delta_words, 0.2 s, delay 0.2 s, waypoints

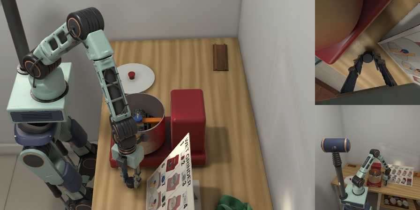R -140 1426 1047, 0 100 0, 87 0 -49, 36. Base. Camera 1453, -2 71 71, 100 3 0

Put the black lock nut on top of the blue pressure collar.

R up 11 tipaway 0 close 36 B500499500
